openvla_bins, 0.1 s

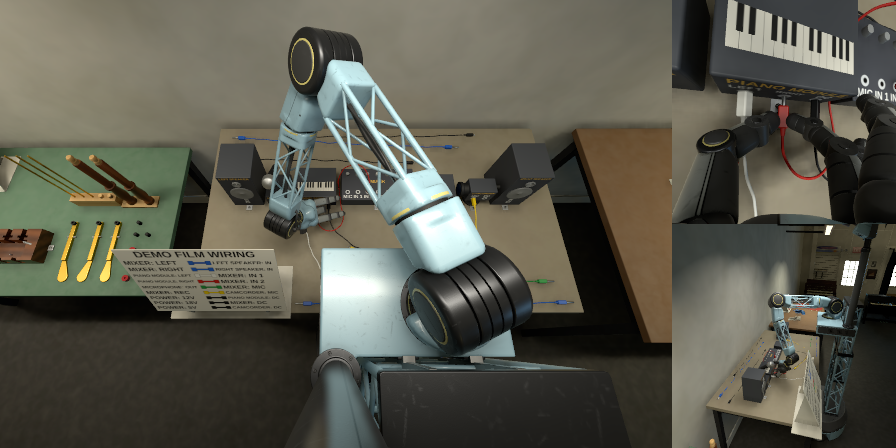R -83 -56 1170, 29 -18 94, 94 -12 -31, 6, tips 0 -17 175, 30 94 176, 0 13 177, -30 106 171. Base. Head 0 69. Camera 1114, 0 -36 -93

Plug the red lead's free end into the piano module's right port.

128 126 129 128 128 128 0 128 128 128 128 128 128 128 128 128 128 128 128 128 128 128 128 128
